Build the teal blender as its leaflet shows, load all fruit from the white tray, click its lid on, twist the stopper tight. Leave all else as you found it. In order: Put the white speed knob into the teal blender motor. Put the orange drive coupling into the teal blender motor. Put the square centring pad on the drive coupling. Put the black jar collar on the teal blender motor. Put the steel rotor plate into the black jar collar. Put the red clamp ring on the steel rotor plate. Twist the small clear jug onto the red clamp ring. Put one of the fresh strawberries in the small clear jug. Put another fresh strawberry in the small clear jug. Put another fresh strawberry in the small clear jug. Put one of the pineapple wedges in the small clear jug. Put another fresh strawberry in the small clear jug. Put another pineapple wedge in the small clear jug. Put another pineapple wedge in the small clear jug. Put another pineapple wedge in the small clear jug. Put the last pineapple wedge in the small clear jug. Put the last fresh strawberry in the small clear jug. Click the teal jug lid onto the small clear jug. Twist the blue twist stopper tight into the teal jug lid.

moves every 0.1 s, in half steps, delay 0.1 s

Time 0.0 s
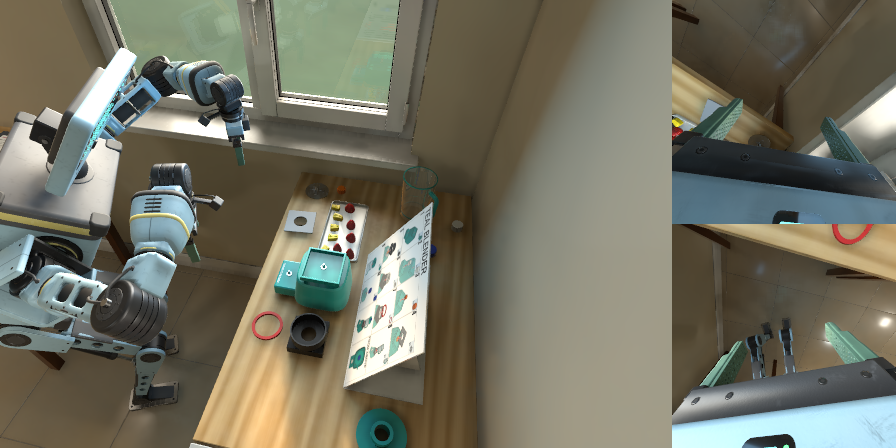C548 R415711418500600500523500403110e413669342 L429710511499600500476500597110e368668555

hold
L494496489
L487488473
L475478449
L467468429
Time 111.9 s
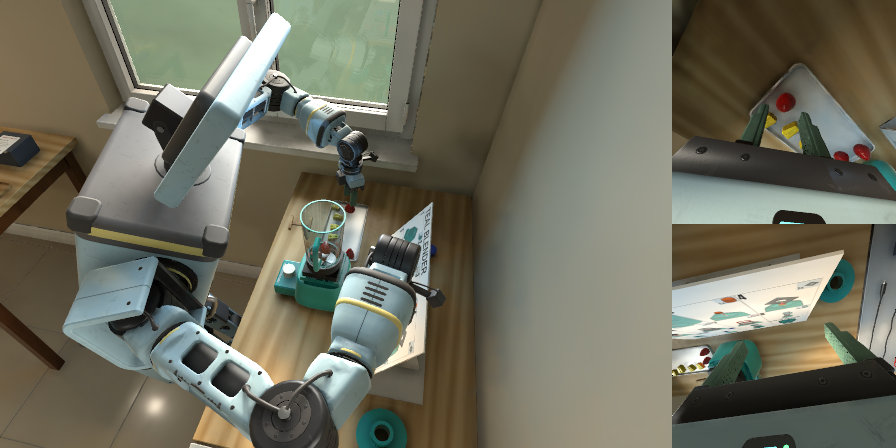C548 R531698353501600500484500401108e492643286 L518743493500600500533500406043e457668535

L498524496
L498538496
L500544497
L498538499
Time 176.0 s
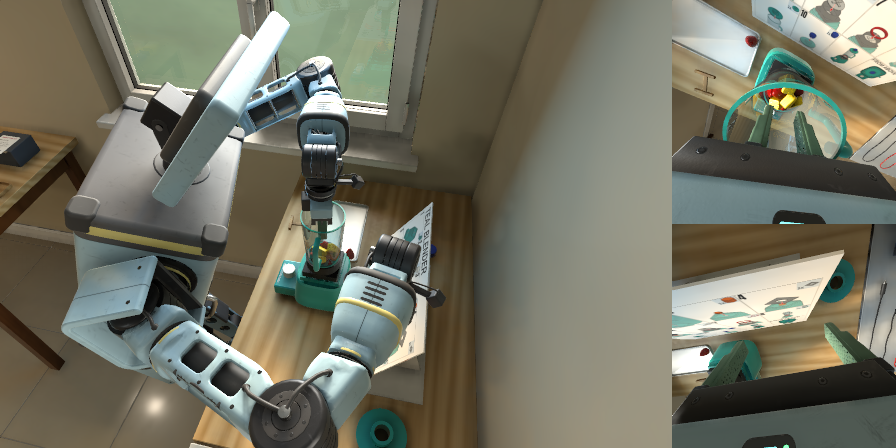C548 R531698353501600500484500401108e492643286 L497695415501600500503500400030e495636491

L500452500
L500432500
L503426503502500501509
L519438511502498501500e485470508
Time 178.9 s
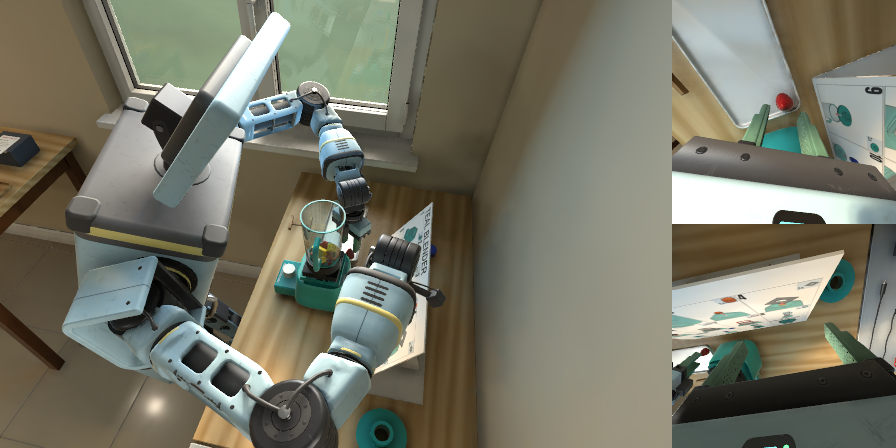C548 R531698353501600500484500401108e492643286 L516744443500600500569500427039e488665510

L503538500
L500522500
L500508500
hold
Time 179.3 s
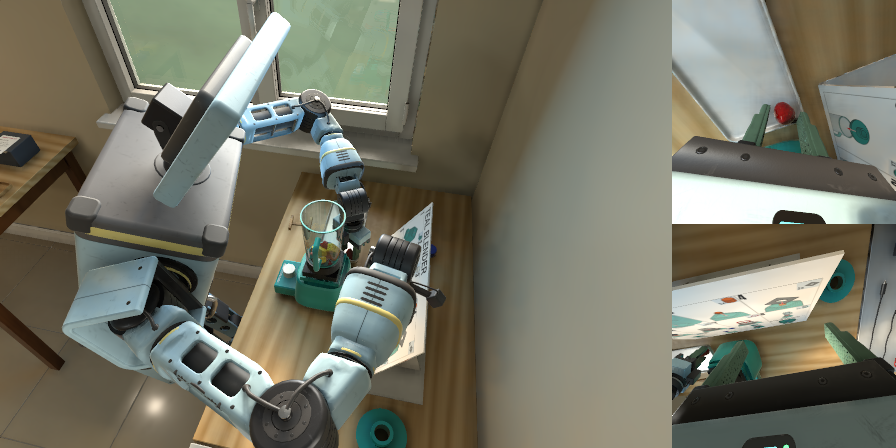C548 R531698353501600500484500401108e492643286 L516753443499600500568501427039e489669508

L500500500500500500497
hold
L500500500500500500497
hold
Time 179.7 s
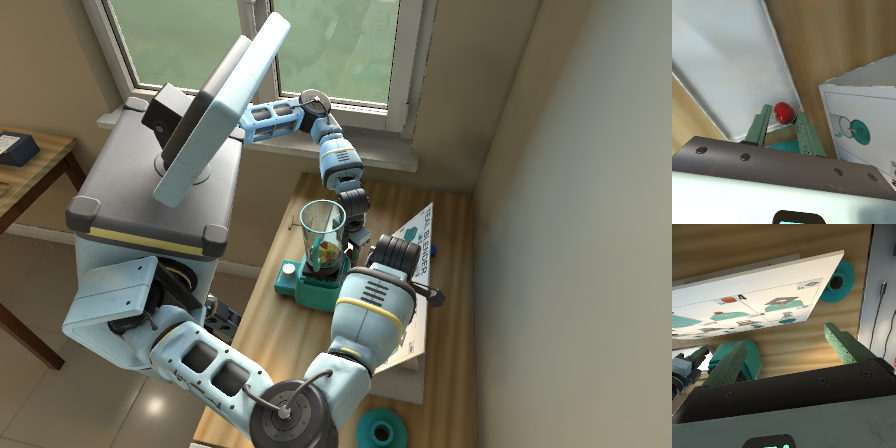C548 R531698353501600500484500401108e492643286 L516753443500600500568500427033e489669508

L500500500500500500497
hold
L500500500500500500497
hold
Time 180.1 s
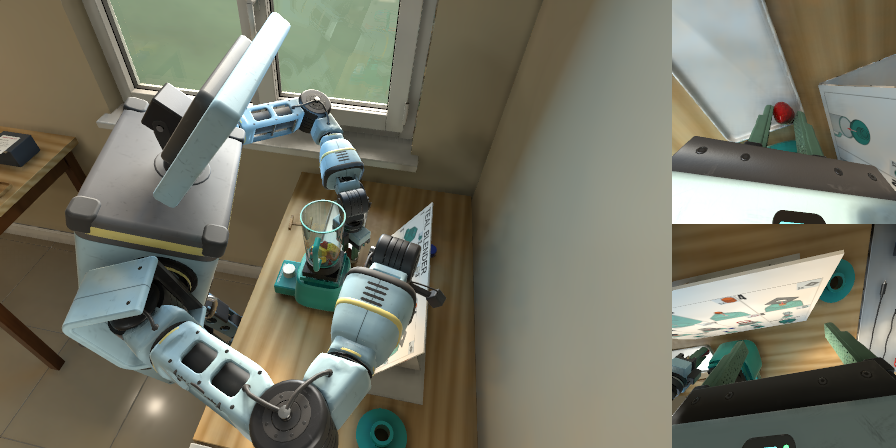C548 R531698353501600500484500401108e492643286 L516753443500600500568500427030e489669508

L500500500500500500497
hold
L499502502500500500497
L495502509
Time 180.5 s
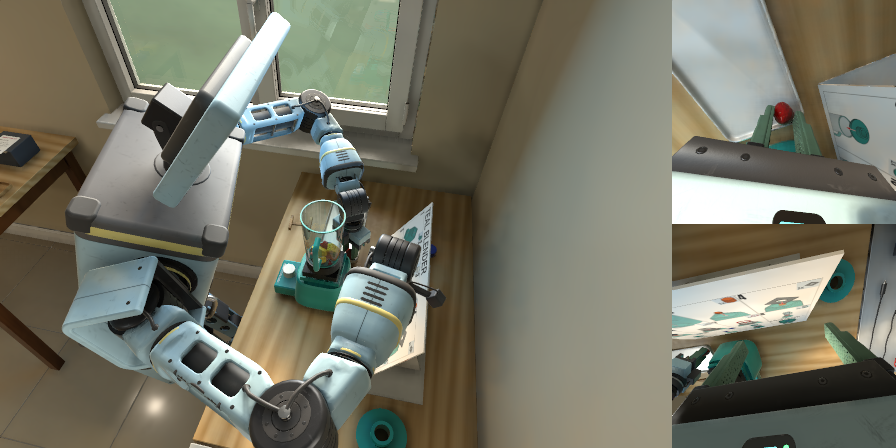C548 R531698353501600500484500401108e492643286 L516752443500600500568500427027e489669508

L490502515500500500497
L489502519
L488504516502500501511
L492506512
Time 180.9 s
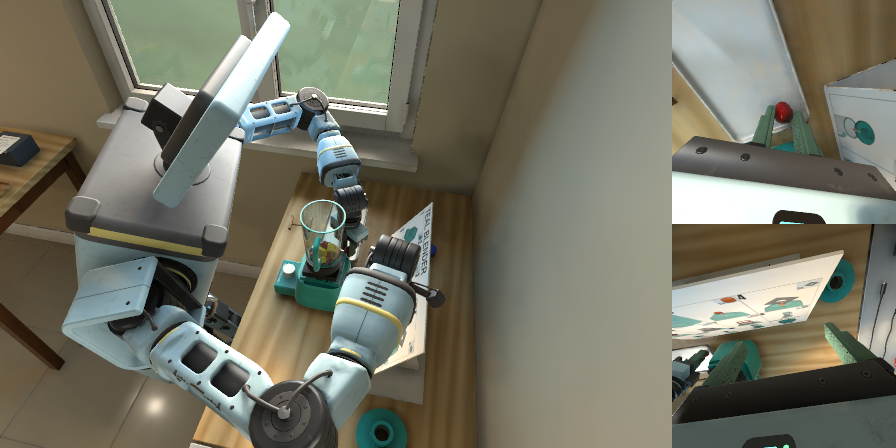C548 R531698353501600500484500401108e492643286 L515752446500600500568500427026e487669511

hold
hold
hold
L500510500
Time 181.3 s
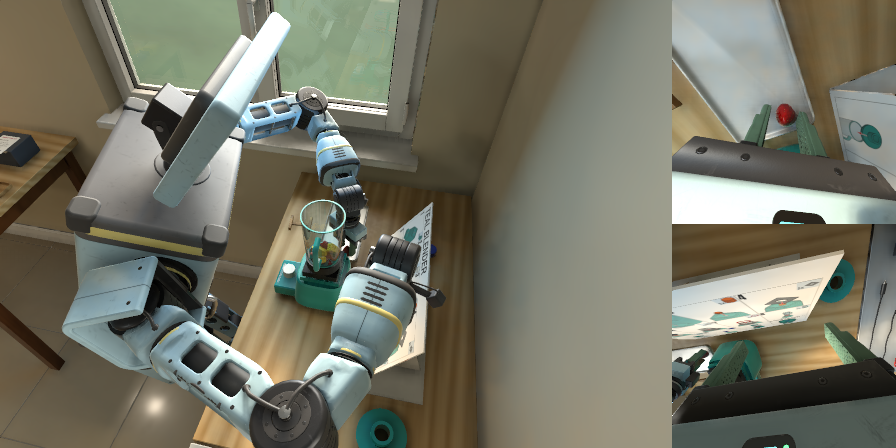C548 R531698353501600500484500401108e492643286 L514753447500600500569500427036e486669512

L500516500500500500497
L500514500
L500504500498500499497
L500500500
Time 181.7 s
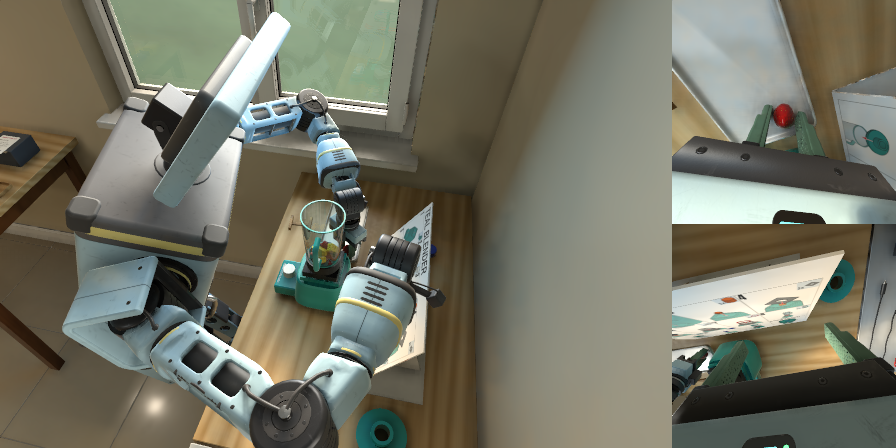C548 R531698353501600500484500401108e492643286 L514755447500600500568500427030e486670511

L500498500500500500497
hold
L500500500500500500497
hold
L500500500500500500497
